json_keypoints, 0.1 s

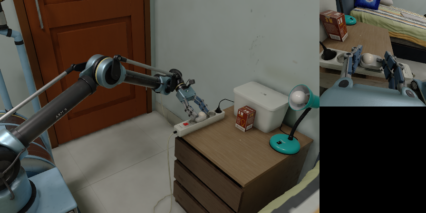R 185 918 77, 91 -1 -42, -1 -100 0, 68. Camera 1052 69 843, -70 49 -52, 57 82 0
{"arm": {"points": [76.0, 919.1, 127.5, 185.7, 961.8, 77.4, 184.5, 873.4, 77.5]}}

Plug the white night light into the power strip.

{"arm": {"points": [75.2, 918.8, 125.9, 184.9, 956.7, 75.9, 183.8, 877.9, 76.0]}}
